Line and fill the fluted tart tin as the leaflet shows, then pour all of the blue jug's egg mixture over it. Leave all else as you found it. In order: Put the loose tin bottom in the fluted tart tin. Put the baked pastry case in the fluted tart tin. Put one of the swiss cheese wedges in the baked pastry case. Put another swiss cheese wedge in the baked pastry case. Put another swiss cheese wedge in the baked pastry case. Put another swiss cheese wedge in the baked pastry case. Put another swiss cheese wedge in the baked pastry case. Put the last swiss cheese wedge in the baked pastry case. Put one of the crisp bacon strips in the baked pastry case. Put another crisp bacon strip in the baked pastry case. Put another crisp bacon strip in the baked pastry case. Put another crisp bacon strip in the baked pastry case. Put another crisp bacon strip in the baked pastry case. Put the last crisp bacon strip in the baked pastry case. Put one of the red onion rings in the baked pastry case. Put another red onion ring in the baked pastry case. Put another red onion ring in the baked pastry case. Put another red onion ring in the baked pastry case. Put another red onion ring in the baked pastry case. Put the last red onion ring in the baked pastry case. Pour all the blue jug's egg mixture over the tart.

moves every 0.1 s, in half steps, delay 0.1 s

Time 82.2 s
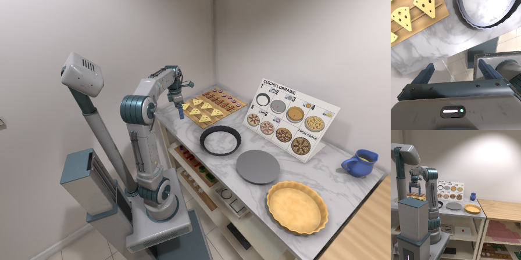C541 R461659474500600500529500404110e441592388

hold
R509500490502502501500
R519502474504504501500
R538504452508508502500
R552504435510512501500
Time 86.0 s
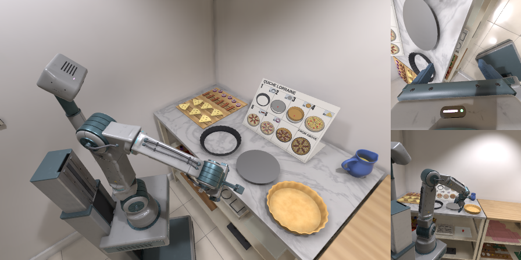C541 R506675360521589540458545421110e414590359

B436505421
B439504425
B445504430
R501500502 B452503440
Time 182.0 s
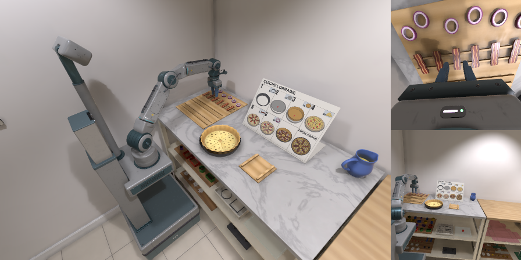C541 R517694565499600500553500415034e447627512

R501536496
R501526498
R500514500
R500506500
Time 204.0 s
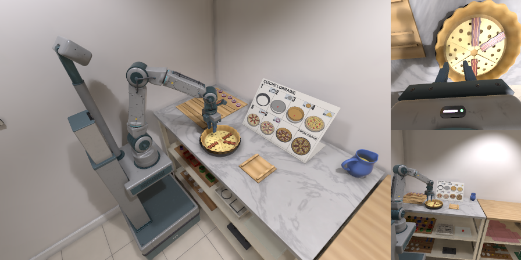C541 R505688468500600500558500418034e424594464

R504494617
R504494619
R504496617
R504496617
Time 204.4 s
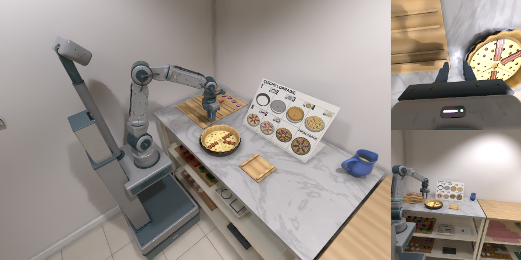C541 R506687492500600500557499418034e426596472

R504498617500502500500
R506498617
R506500617
R506502617
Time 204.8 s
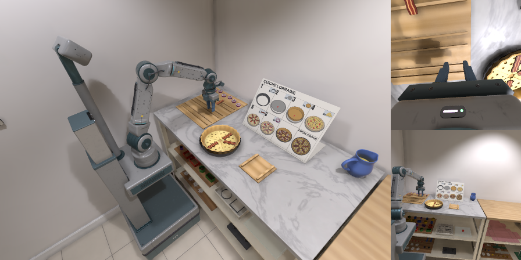C541 R507687515500600499556499417034e430600482

R504504619
R504504619
R504506619500502500500
R506508617
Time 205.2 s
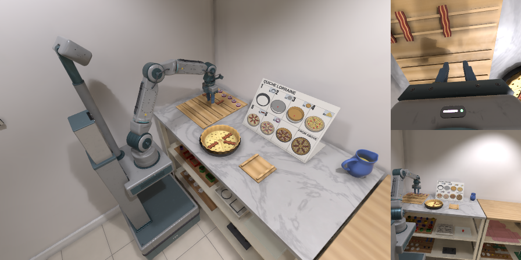C541 R508687539500600499556499417034e435607494

R506508617
R505508613
R504508602
R504506580
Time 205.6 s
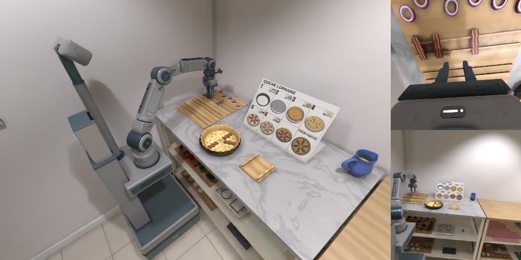C541 R509689563500600499555499417034e441619508

R502504554
R501500527
hold
hold
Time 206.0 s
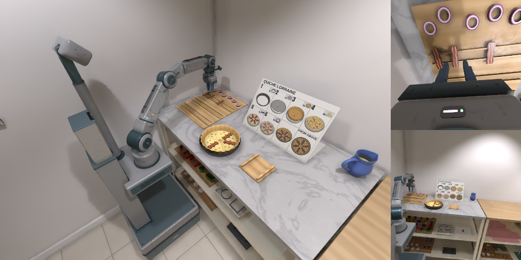C541 R509690575500600499555499417034e445629515

hold
hold
R500520500
R500538500500502500500e494506509
R499548502
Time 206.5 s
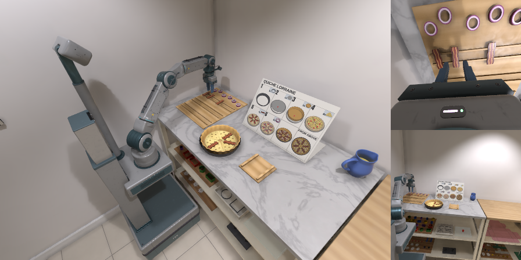C541 R509691575500600500555500417034e445628515

R499544502
R500534500
R501526498
hold
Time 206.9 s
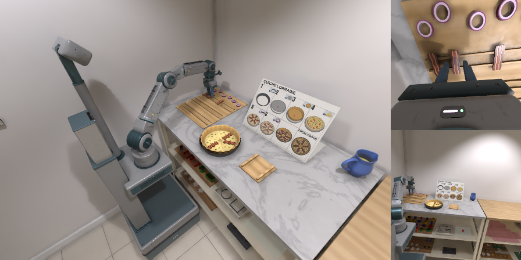C541 R509700575500600499555500416034e444630516

R500506500
R500500500
R500500500500500500484
hold
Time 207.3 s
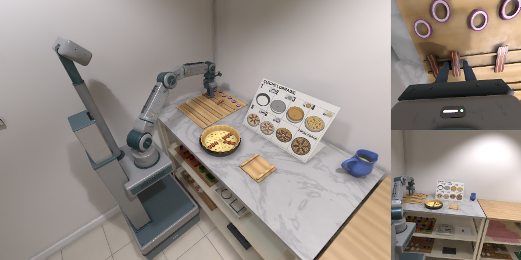C541 R509701575500600500555500416034e444630517

hold
hold
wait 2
R501476496
R499454487500502500500
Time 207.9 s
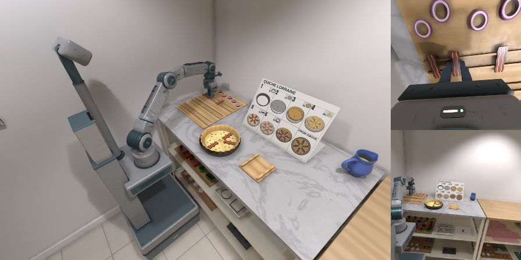C541 R509701575500600500555500416021e444630517

R498446460500510500500
R496456431500518500500
R495466403500524500500
R494470391500528500500
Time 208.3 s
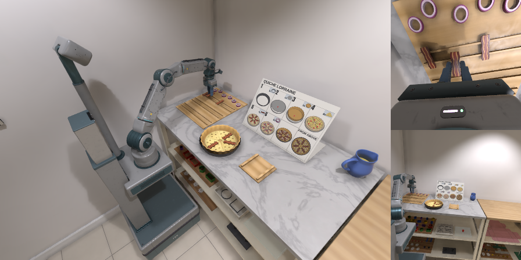C541 R509692566500600500548500412021e442623512

R493472384500528500500
R493474384500528500500
R494476383499530502500
R494482383499530502500
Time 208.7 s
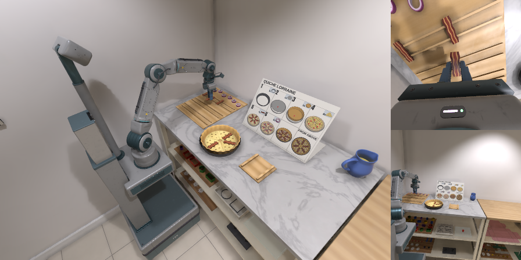C541 R508686543501600500530500404021e434609499

R494486383499530502500
R491490384500528500500
R494494383498528499500e472470449
R494498383498530499500e475474452
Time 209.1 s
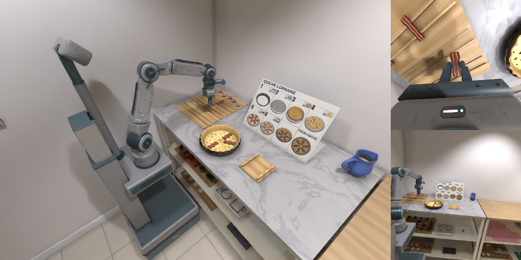C541 R506684519500600501509500400021e429601486

R493504384499530502500e479478453
R494508383499530502500
R494514383500528500500
R493518384498528499500
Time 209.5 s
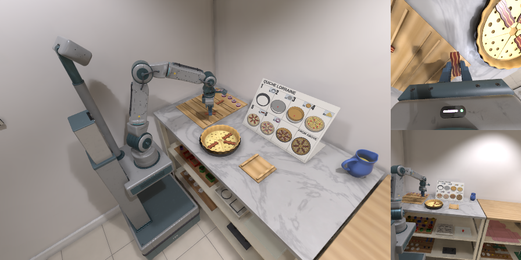C541 R505684495500600500488500401021e425596476

R493520384498528499500
R495520387499528502500
R495520395500526500500
R495518410500522500500
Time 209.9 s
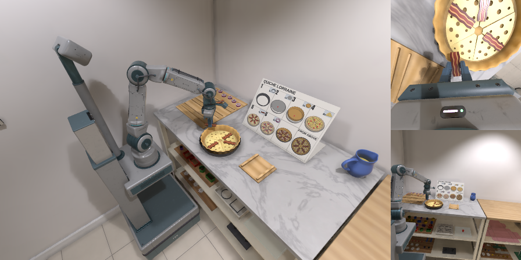C541 R504688472500600500469500405021e423594468

R497512435498516499500
R499508456498512499500
R499504479
R500502492
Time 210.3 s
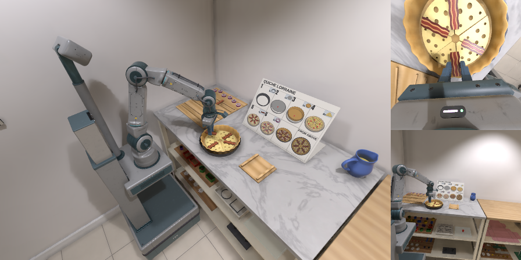C541 R503691460500600500459500409021e423594465

R500500500
hold
hold
R500516500
R502530501
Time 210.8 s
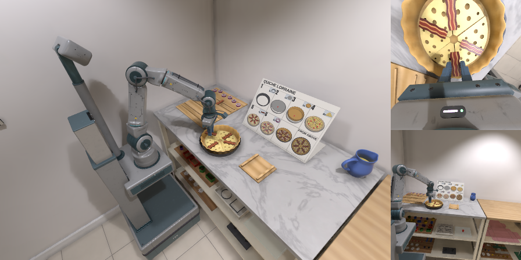C541 R503691459500600500459500409021e423594465

R501538502
R499534502
R498530499
R500524500500502500500
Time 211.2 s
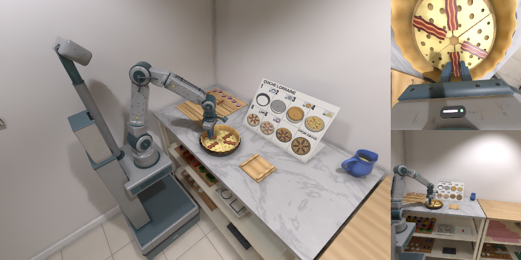C541 R503698460500600499459500409021e427595468

R500514500
R500504500500500500505
hold
hold
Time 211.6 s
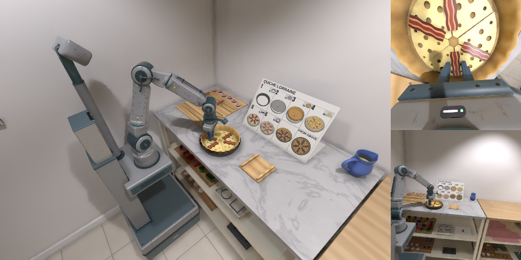C541 R503701460500600500459500409026e428596469

R500500500
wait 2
R499476502
R500454506
R499442527500494500500
R499450551500486500508
